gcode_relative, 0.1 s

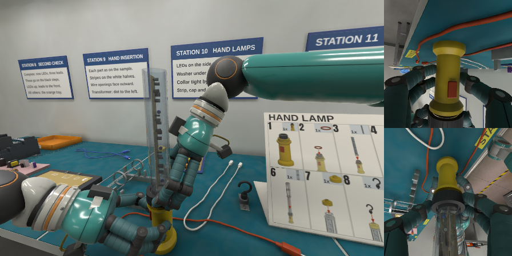R 432 50 118, -11 49 -86, -97 -23 -1, 45, tips 0 -32 145, 12 30 146, -12 31 147. L 429 62 52, 29 -85 -44, 95 32 0, 32, tips 0 25 145, 12 -24 146, -12 -24 146. Base. Camera 201 -1 283, 98 -1 -20, -1 -100 0

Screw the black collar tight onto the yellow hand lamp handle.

T1 G91 G1 X-0.8 Y0.1 Z0.1 A-0.1 B-0.1 C-8.5 S30.5
T2 G91 G1 X0.0 Y0.0 Z0.0 A0.0 B0.0 C0.0 S16.7
